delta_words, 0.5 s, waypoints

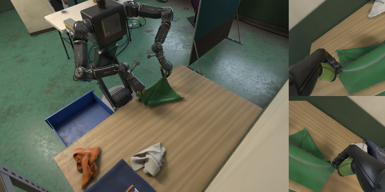R -59 924 827, 14 99 2, 67 -8 -73, 0, tips 15 37 125, 22 51 126, 5 49 125, -13 47 121, -28 49 109. L 112 928 992, -3 99 -14, -68 8 73, 1, tips 16 -34 125, 21 -50 126, 3 -49 126, -12 -47 121, -28 -49 109. Base. Camera 1849, -3 76 65, 100 5 0

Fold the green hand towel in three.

R right 2 up 42 near 2 tipnear 1 tipright 1t504535482i496480490m500490495r500500500l500500500 L right 2 up 42 near 2 tipnear 1 tipright 1 close 1t504464483i497521490m501511494r500500500 B500500500
